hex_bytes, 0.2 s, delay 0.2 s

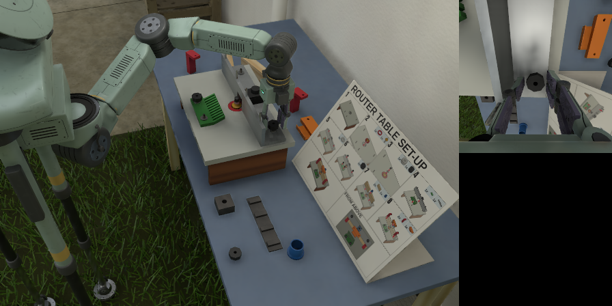R 134 864 986, 0 100 0, 95 0 32, 41. Base. Camera 1030, 0 71 70, 100 -1 0

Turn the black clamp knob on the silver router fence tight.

8028047FC7FB8047E2A8E800800800
